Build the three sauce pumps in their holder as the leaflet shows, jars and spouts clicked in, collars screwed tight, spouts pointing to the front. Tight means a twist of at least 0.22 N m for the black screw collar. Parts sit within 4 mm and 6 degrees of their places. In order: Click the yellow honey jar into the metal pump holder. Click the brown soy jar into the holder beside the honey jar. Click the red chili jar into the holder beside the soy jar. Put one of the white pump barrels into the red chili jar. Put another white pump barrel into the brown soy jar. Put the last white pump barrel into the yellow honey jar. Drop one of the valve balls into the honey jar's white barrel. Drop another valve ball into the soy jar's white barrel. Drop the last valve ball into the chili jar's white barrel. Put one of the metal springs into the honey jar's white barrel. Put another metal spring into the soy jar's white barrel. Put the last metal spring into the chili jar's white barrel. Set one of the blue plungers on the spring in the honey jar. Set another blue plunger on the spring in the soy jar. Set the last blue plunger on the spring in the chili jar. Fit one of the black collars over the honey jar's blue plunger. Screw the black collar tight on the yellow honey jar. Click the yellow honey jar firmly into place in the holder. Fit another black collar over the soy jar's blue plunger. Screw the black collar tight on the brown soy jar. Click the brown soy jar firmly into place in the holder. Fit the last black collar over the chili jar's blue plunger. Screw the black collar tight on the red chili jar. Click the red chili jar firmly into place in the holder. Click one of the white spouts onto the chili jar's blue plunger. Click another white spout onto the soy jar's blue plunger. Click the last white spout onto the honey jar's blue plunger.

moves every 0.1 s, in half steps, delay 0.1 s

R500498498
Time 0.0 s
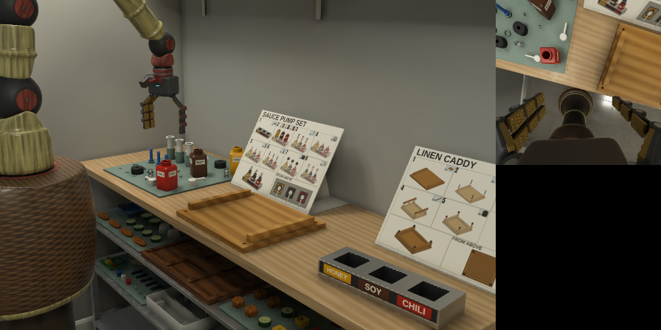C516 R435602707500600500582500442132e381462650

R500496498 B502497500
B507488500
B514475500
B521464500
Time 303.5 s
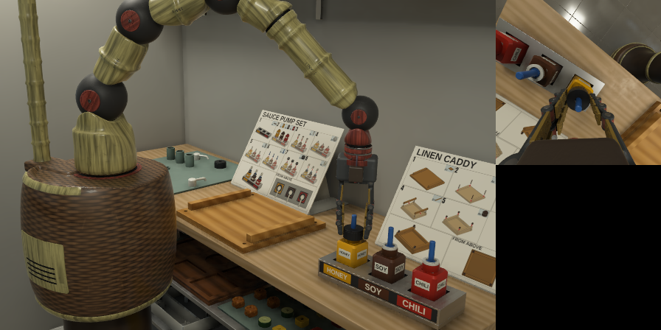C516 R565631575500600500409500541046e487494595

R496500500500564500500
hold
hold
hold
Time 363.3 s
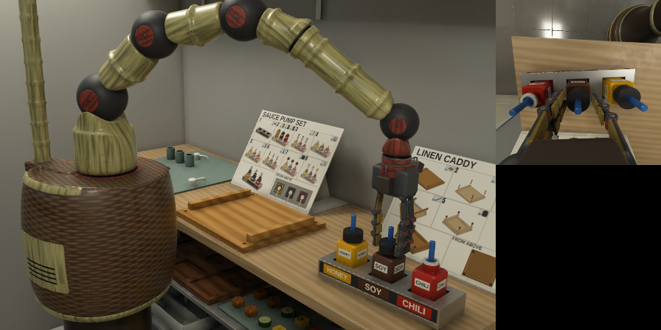C516 R582632555500600500425500567055e497508585

R498496500500402500500
R498496500500398500500
R498496500500398500500
R496496500502398500500
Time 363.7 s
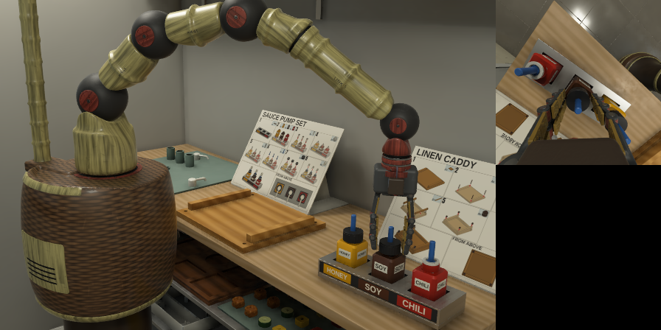C516 R583632555500600499400500499055e497508585

R496496500502398500500
R496496498500398498500
R496496500500398498500
R496496500500398500500
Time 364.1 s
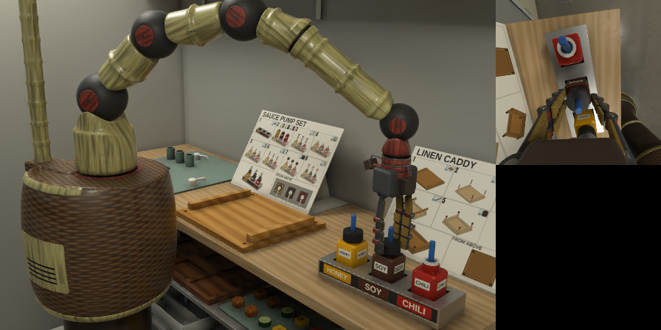C516 R582632555500600500427500431055e497507585

R498496500500398500500
R498496500500398500500
R498496500500398500500
R496496500500398500500
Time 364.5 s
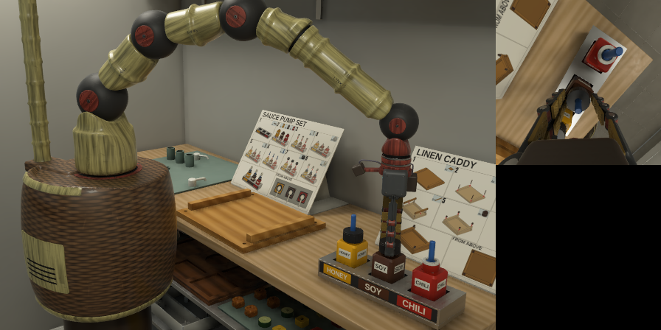C516 R583632555500600500494500400055e497508585

R496496500500398500500
R496496500500398500500
R498496500500398500500
R498496500500398500500
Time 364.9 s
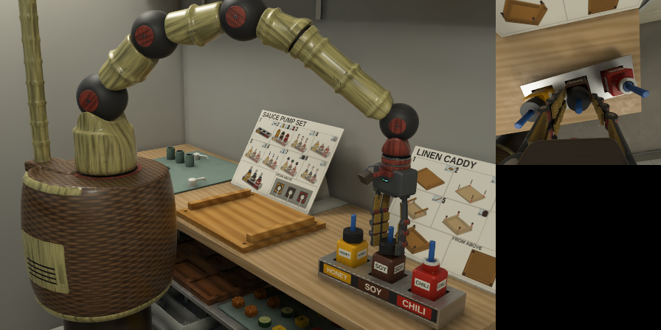C516 R583632555500600500564500423055e497508585

R498496500500398500500
R496496500502398500500
R496496500502398500500
R496496500500398498500
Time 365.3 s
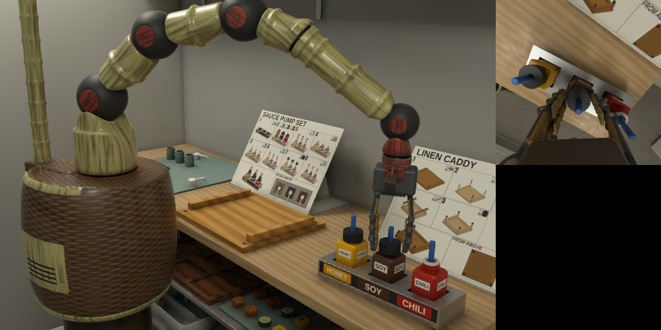C516 R583632555499600500599501487055e497508584

R498496500500398498500
R496496500500398500500
R496496500500398500500
R498496500500404500500
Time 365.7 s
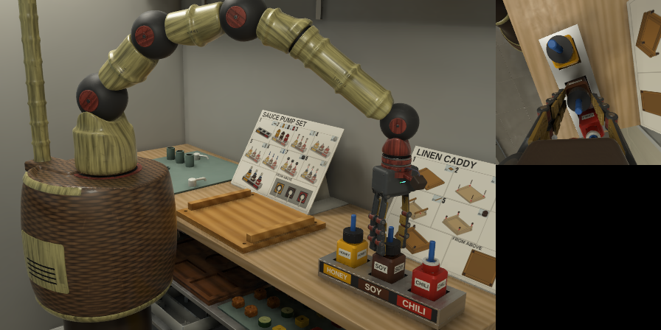C516 R582632555500600500581500558055e497508585

R498496500500438500500
hold
R496496500
hold
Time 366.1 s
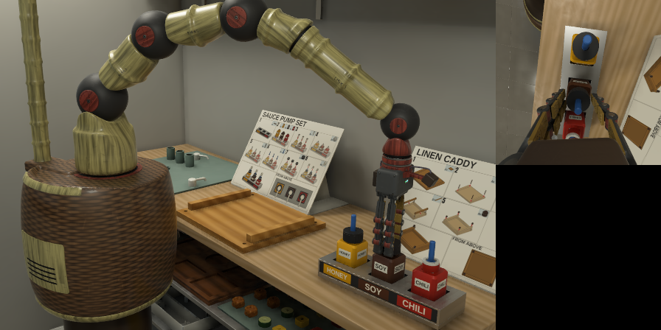C516 R583632555500600500562500578055e497508585

R496496500500500500490
hold
hold
hold
hold
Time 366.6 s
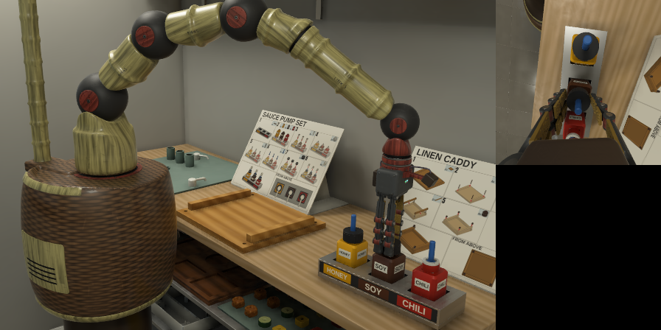C516 R583632555499600500562501578047e497508585

hold
R496496500500508498500
R496496500500542498500
R496496500500580500500
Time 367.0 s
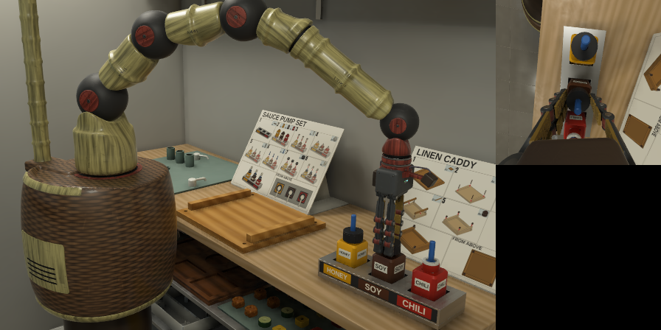C516 R582632555500600500571500570047e497508585

R498496500500598500500
R498496498500602500500
R496496498500602500500
R496496498500602500500
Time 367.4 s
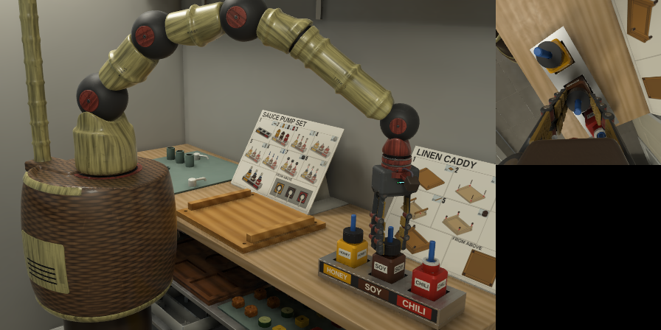C516 R583632555500600500600500504047e497508584

R496496500500602500500
R496496500500604500500
R496496500498604500500
R496496500498602500500
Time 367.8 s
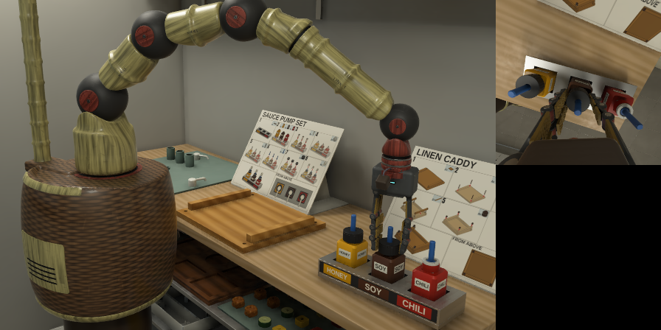C516 R583632555500600500576500434047e497508584

R496496500500602500500
R498496500500602500500
R498496500500602500500
R498496500500602500500
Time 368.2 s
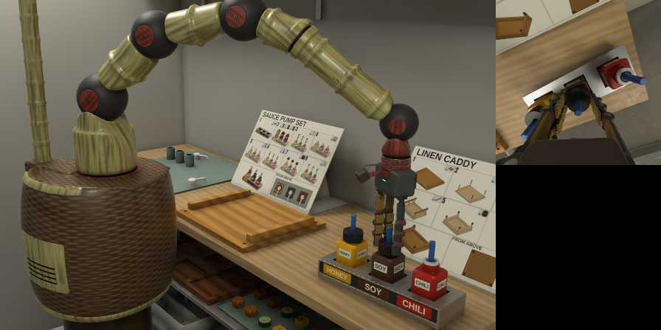C516 R583632555500600500511500401047e497508584

R496496498500602500500
R496496498500602500500
R496496500498602500500
R496496500498602500500
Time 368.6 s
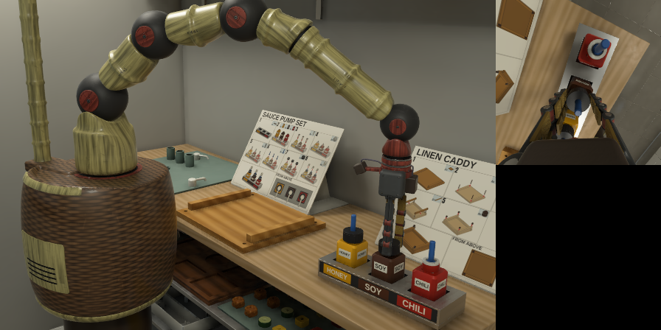C516 R583632555500600500440500420047e497508584

R496496500498602500500
R496496500500604500500
R496496500500604500500
R496496500500602500500
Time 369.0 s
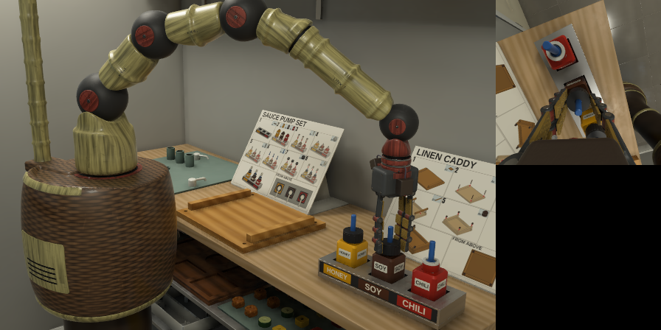C516 R583632555500600500401500483047e497508584

R496496500500602502500
R496496500500602502500
R496496500498602500500
R496496502498596500500
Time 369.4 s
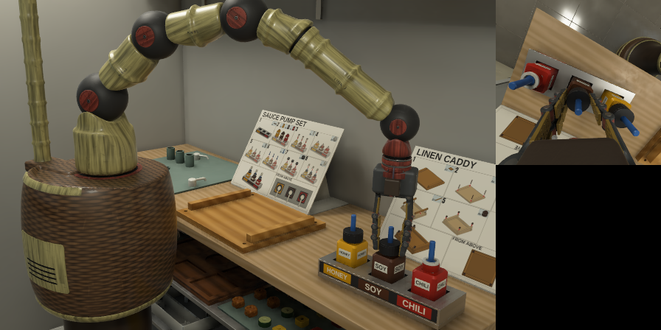C516 R583632555500600500416500555047e497508584

R496496500500560500500
R496496500500522500500
hold
R498496500500500500500
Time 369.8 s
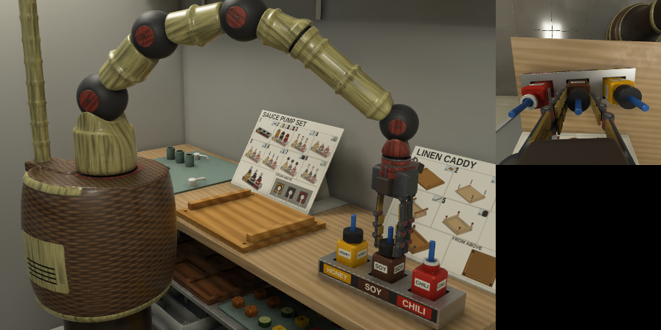C516 R582632555500600500434500575047e497508585

R498496500500500500508
hold
hold
hold
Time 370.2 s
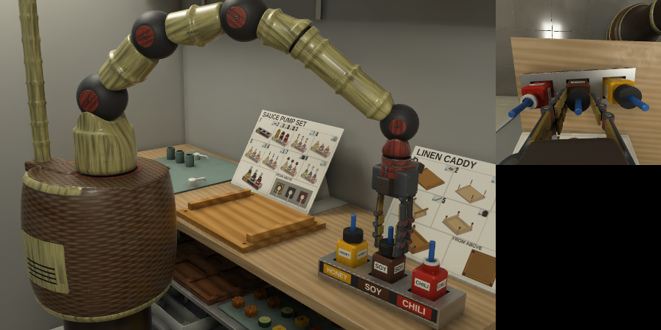C516 R583632555500600500434500575047e497508585

hold
R496496500
R496496500500492500500
R496496500500458500500
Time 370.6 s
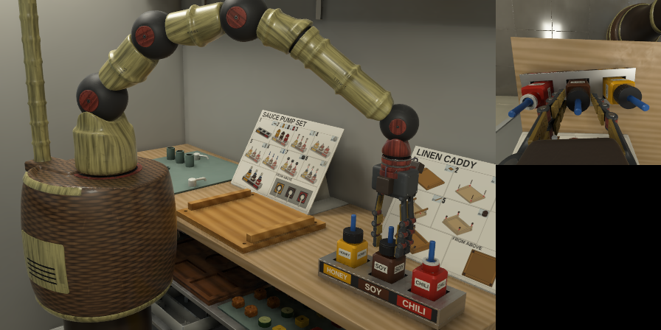C516 R582632555500600500432500574055e497508585

R496496500502420500500
R496496500502402500500
R498496500500398500500
R498496500500398498500
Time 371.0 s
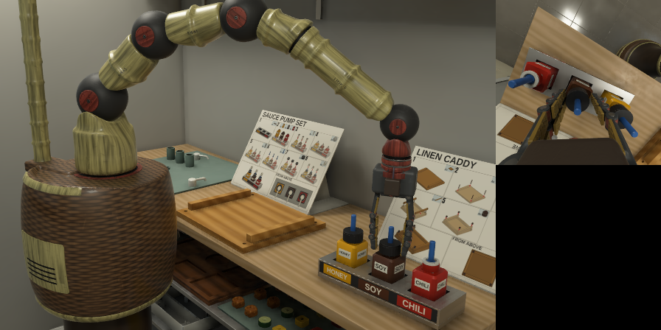C516 R583632555500600500402500518055e497508585

R496496500500398500500
R496496498500398500500
R498496500500398500500
R498496500500398500500
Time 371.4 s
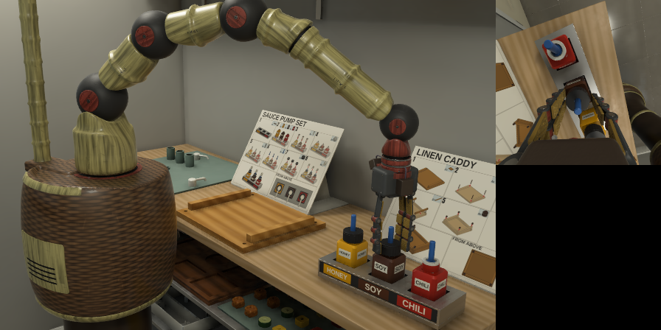C516 R583632555500600500416500446055e497508585

R496496500500398500500
R496496500502398500500
R496496500502398500500
R498496500500398500500
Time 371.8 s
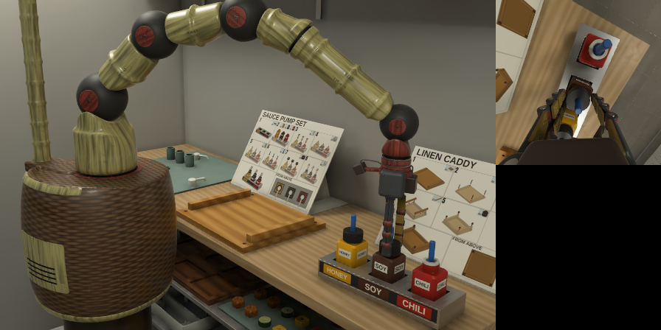C516 R582632555500600500476500403055e497508584

R498496500500398500500
R496496500500398500500
R496496500500398498500
R496496500500398498500
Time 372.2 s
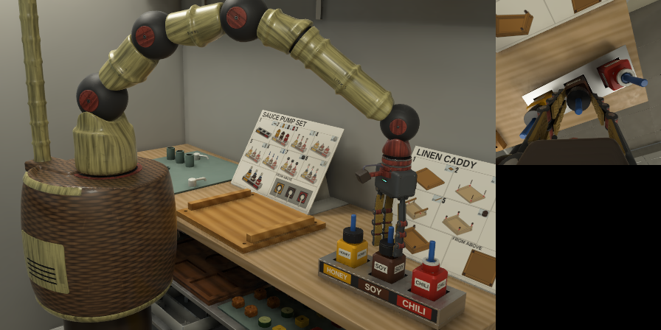C516 R583632555500600500549500413055e497508584

R498496500500398500500
R498496500500398500500
R498496500500398500500
R496496500500398500500
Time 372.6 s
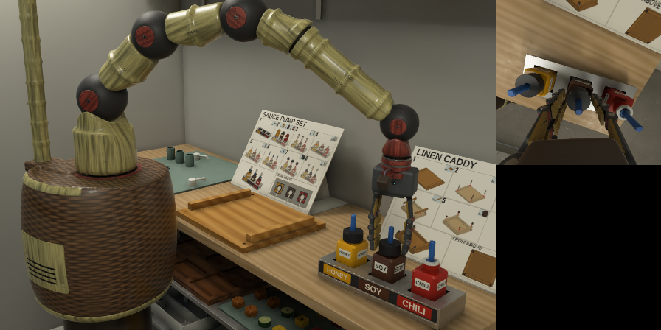C516 R583632555500600500595500469055e497508584

R496496500500398500500
R496496500500398500500
R496496500502398500500
R498496500502398500500
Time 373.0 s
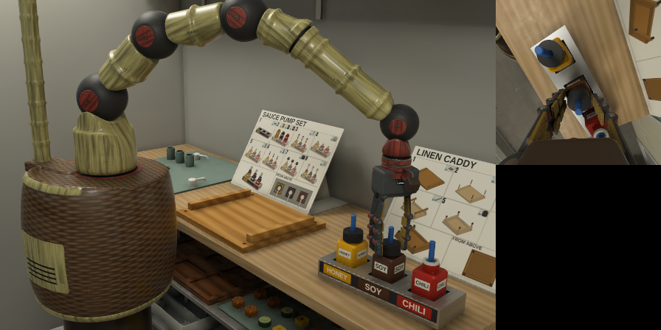C516 R582632555499600500590500543055e497508584

R498496500500404498500
R496496500500440498500
R496496500500478500500
R496496500
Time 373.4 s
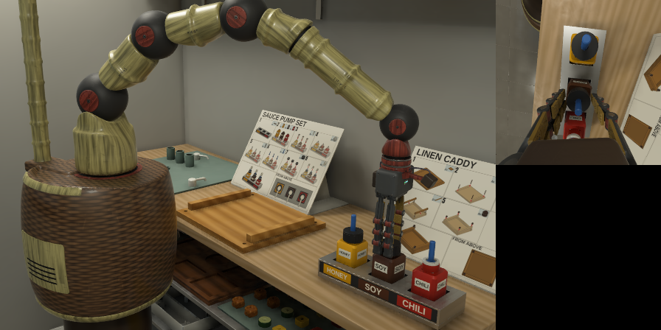C516 R583632555500600500562500578055e497508584

hold
R496496500500500500485
hold
hold
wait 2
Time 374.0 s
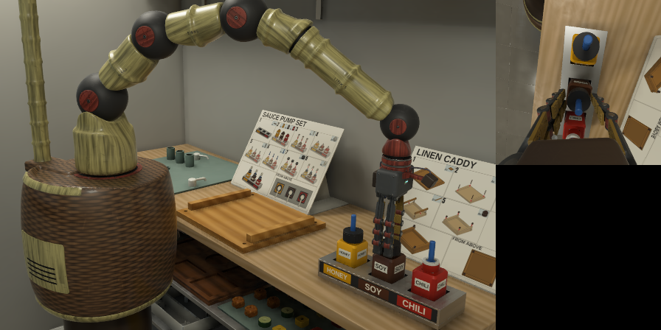C516 R582632555500600500562500578054e497508584

hold
hold
hold
hold
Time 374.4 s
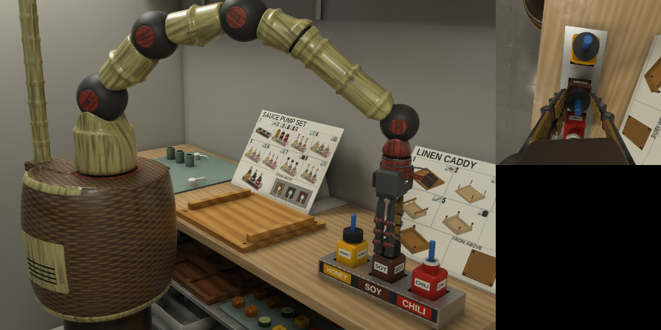C516 R582632555500600500562500578047e497508585

R498498500500500498492
R498498500500508498500
R498498500500544500500
R498498500500582500500
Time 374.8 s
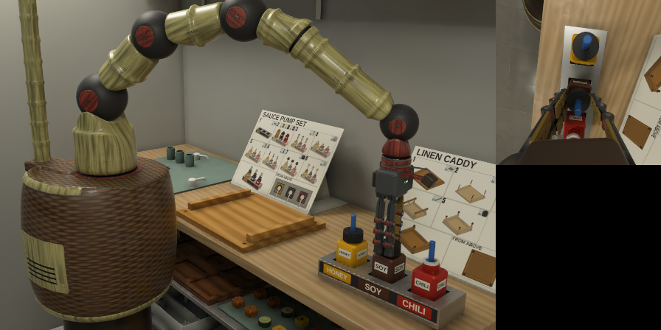C516 R582632555500600500566500575046e497508585

R496498500500602500500
R496498498500604498500
R496498498500606498500
R496498498500606500500
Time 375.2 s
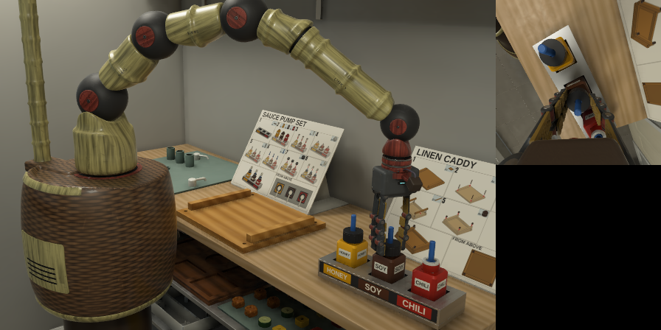C516 R583632555500600501599500511046e497508584

R496498498498606500500
R496498500498604500500
R496498500498604500500
R496498498500606502500
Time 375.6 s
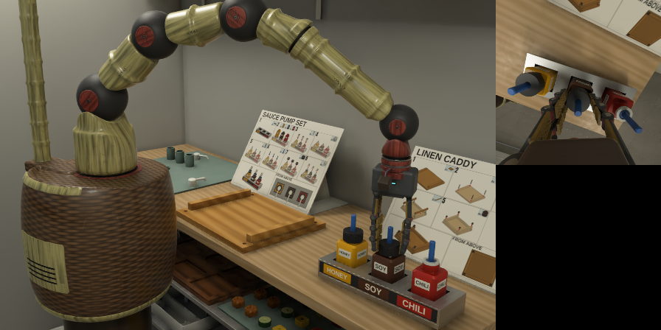C516 R583632555500600500579500439046e497508584

R496498498500606502500
R496498498498606500500
R494498500498604500500
R494498500498604500500
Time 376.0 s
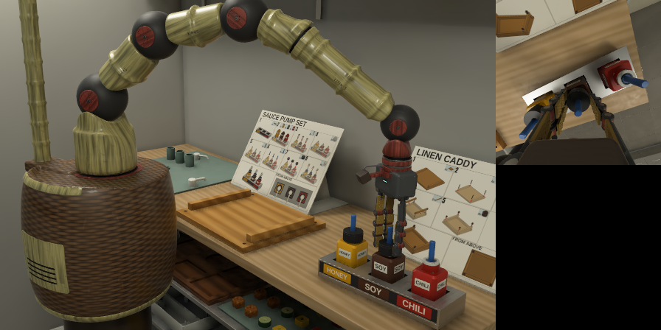C516 R583632555500600501513500401046e497508584

R494498500498606502500
R496498500500606502500
R496498500500606502500
R494498500498606502500
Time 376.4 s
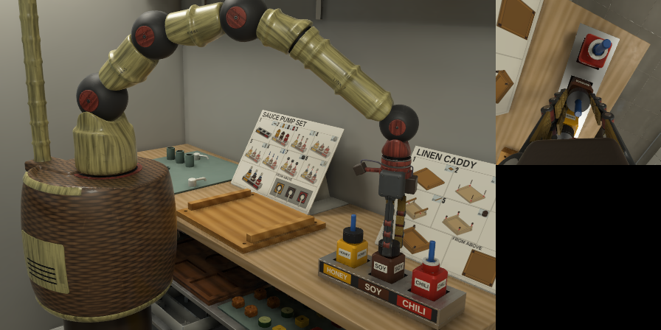C516 R583633555500600501440501420046e497508584

R494498500498604502500
R494498500498604500500
R494498500500606502500
R494498500500602502500
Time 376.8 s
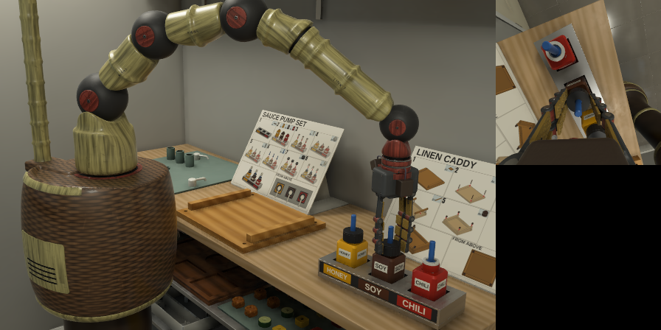C516 R583633555501600500401501484046e497508584

R494498500500586502500
R494498500500568502500
R494498502500558502500
R494498502500558502500
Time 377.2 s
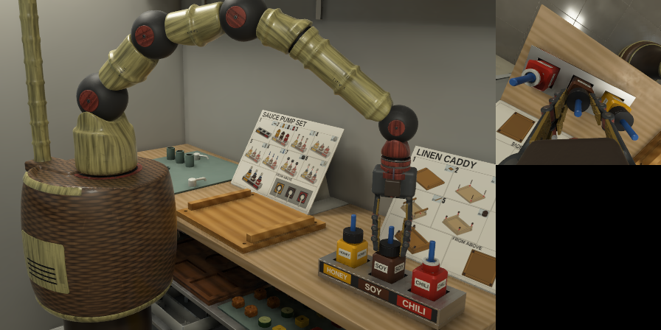C516 R583633555501600500409501542046e497508584

R496498502500558502500
R496498500500556502500
R496498500500538502500
R496496500500518500500
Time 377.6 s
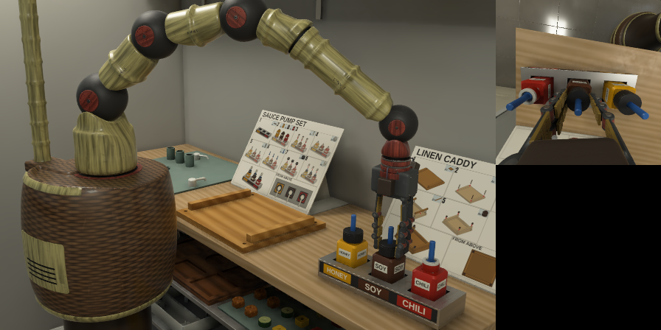C516 R583633555500600500431500572047e497508585

hold
hold
R496496500500504500530
hold
hold
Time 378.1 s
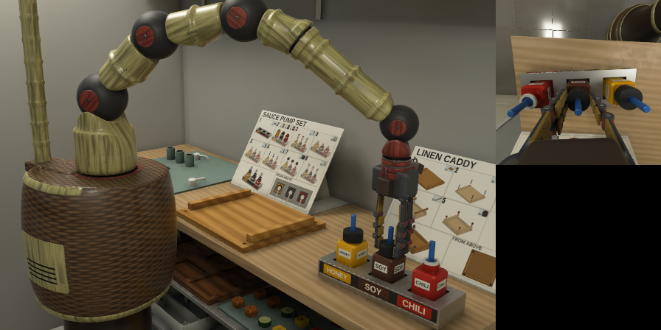C516 R583633555500600500433500574046e497508585

hold
hold
hold
hold
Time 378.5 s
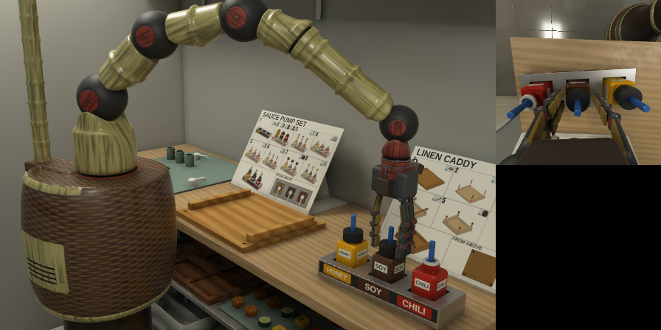C516 R582633555500600500434500575071e497508584

hold
R498496500500492500500
R498496500500456500500
R498496500500416500500
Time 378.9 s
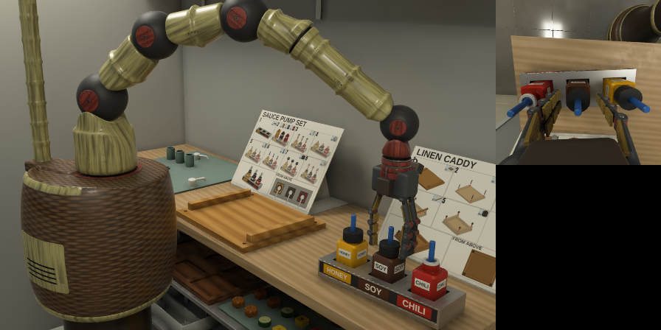C516 R583633555500600500425500566076e497508585

R498496498502396500500
R498496498502392500500
R498496498500392500500
R496498500500392498500
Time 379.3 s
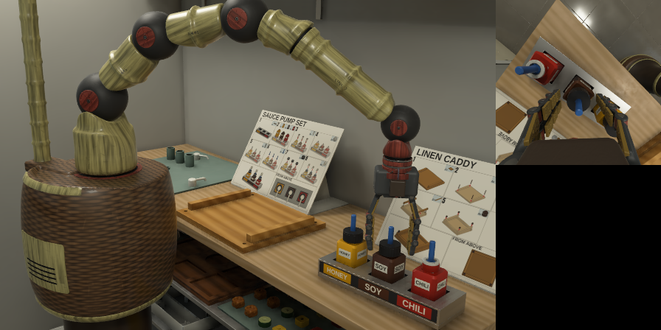C516 R583633555500600500400500494076e498509584

R496496502500392500500
R496498500500400500500
R498510500500436500500
R496526500
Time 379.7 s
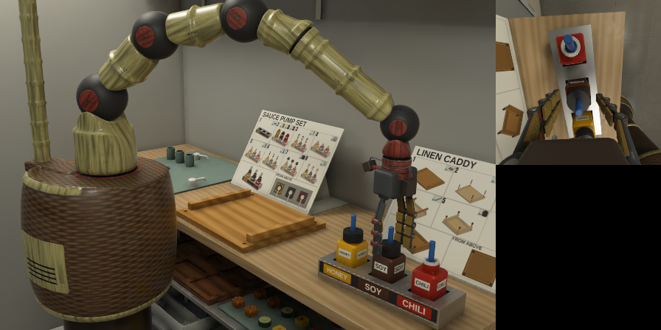C516 R583634555500600500425500434076e498509584

R496534500
R498534500
R498530500
R496526500
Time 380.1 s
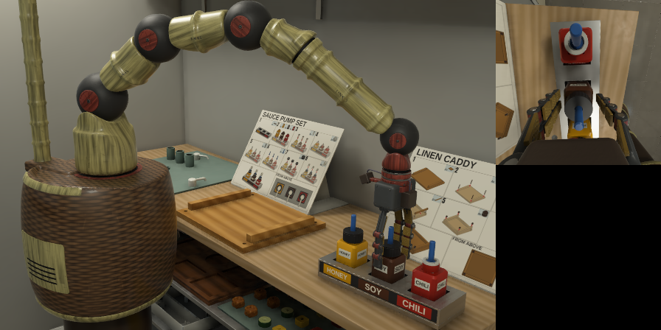C516 R583642555500600500426499433076e500514584

R496512500
R496500500
R496496500
hold
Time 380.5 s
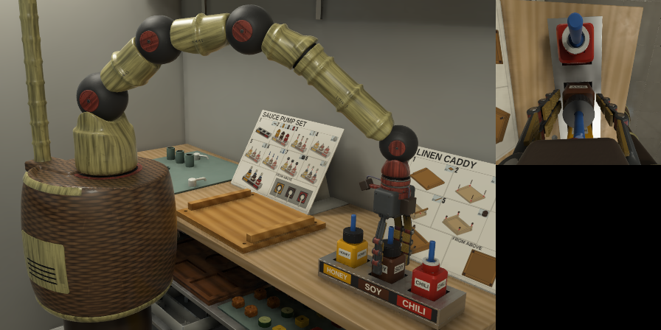C516 R583644555500600500426500433076e500515584

R496496500500498500472
R498496500
hold
hold
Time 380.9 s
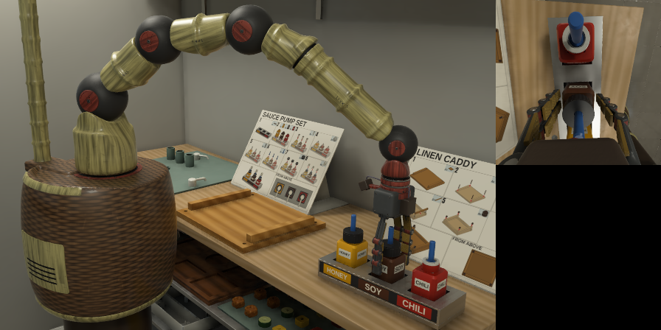C516 R583644555500600500426499432076e500515584

hold
hold
hold
hold
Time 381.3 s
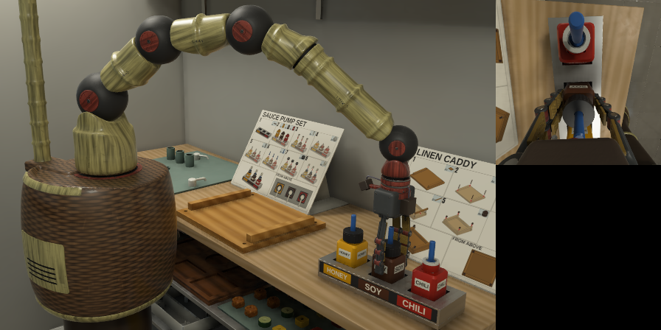C516 R583644555500600500426500432059e500515584

hold
hold
hold
hold
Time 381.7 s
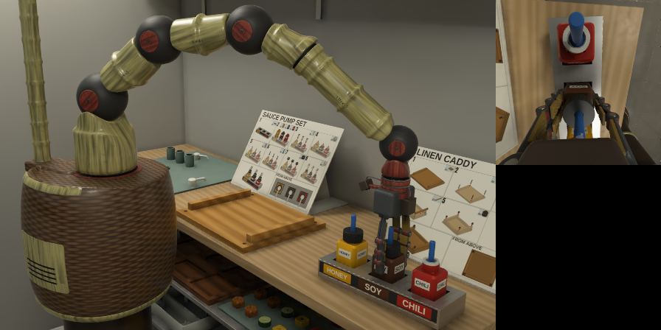C516 R583644555500600500426499432058e500515584

hold
R496492500500498500500
R496490500500496500500
R496498500
